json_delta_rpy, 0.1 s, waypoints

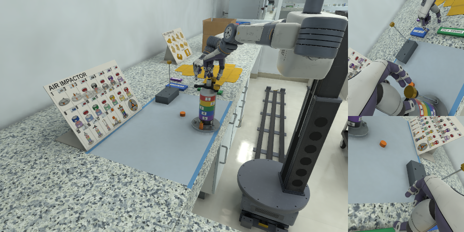R 539 -110 113, 0 0 -100, 66 75 0, 37, tips 15 11 125, 15 82 125, 6 44 74, -10 40 66, -21 39 60. L 440 215 238, -1 0 -100, -78 63 1, 31, tips 15 -24 124, 24 -70 125, 6 -70 125, -10 -40 66, -22 -39 59. Base. Camera 390 1184 567, 21 -84 -49, -97 -24 0

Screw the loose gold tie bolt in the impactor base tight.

{"right": {"position": {"x": 0.4, "y": 0.4, "z": -0.1}, "rotation": {"roll": -0.1, "pitch": 0.0, "yaw": 0.2}, "thumb": {"thumb_x": 0.0, "thumb_y": 0.1, "thumb_z": 0.0}, "index": {"index_x": 0.1, "index_y": -0.1, "index_z": 0.0}, "middle": {"middle_x": 0.0, "middle_y": 0.0, "middle_z": 0.1}, "ring": {"ring_x": 0.0, "ring_y": 0.0, "ring_z": -0.5}, "little": {"little_x": -0.6, "little_y": 0.1, "little_z": -0.4}}, "left": {"position": {"x": 1.5, "y": -1.4, "z": -0.7}, "rotation": {"roll": 0.0, "pitch": 0.0, "yaw": 29.6}, "thumb": {"thumb_x": -0.2, "thumb_y": 0.0, "thumb_z": 0.0}, "index": {"index_x": 0.0, "index_y": -0.1, "index_z": 0.0}, "middle": {"middle_x": 0.0, "middle_y": 0.4, "middle_z": 0.0}, "ring": {"ring_x": -0.1, "ring_y": 0.1, "ring_z": -0.1}, "little": {"little_x": -0.1, "little_y": -1.0, "little_z": -1.3}}, "base": {"forward": 0.0, "left": 0.1, "turn_left": 0.0}}
